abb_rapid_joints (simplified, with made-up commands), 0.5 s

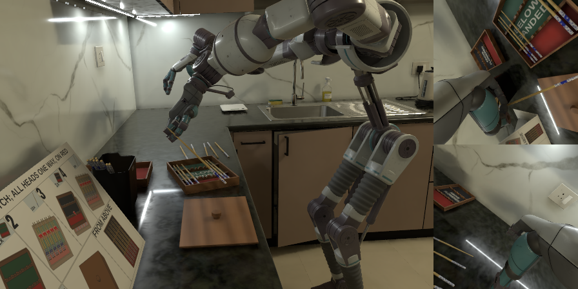R joints 74 65 -40 121 -124 82 -135, 676 -332 1066, 0 0 -100, 100 0 0, 119, tips 21 -14 152, 30 130 154, 6 130 154. L joints 133 48 -124 112 47 -72 -3, 763 328 1020, 35 83 -44, -58 56 59, 0, tips 25 -50 132, 28 -68 135, 9 -55 80. Torso joints 471. Base. Camera 814 1361 1284, -16 -95 -28, -98 18 -4
T_ROB_R: MoveAbsJ [73.6,65.3,-39.9,120.9,-124.2,82.3,-135.5], v10, fine, tool0;
T_ROB_R: g_MoveTo 119.0;
T_ROB_R: Set_thumb [21.3,-13.6,151.9];
T_ROB_R: Set_index [29.9,129.7,153.6];
T_ROB_R: Set_middle [5.7,130.4,154.5];
T_ROB_L: MoveAbsJ [132.8,47.6,-123.7,111.9,47.0,-72.0,-2.9], v10, fine, tool0;
T_ROB_L: g_MoveTo 0.0;
T_ROB_L: Set_thumb [24.6,-50.5,132.5];
T_ROB_L: Set_index [27.7,-67.8,134.9];
T_ROB_L: Set_middle [9.0,-55.4,80.4];
Set_torso [471.2];
Set_base [0.0,0.0,0.0];

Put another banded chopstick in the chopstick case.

T_ROB_R: MoveAbsJ [73.7,65.3,-39.8,120.9,-124.1,82.4,-135.5], v10, fine, tool0;
T_ROB_R: Set_index [30.0,129.5,153.6];
T_ROB_R: Set_middle [5.7,130.2,154.5];
T_ROB_L: MoveAbsJ [132.6,40.4,-124.0,107.7,64.7,-71.4,-20.1], v150, fine, tool0;
T_ROB_L: Set_thumb [24.2,-52.0,131.9];
T_ROB_L: Set_index [28.3,-66.0,134.0];
T_ROB_L: Set_middle [9.0,-54.9,81.1];
Set_base [-0.1,0.1,0.0];
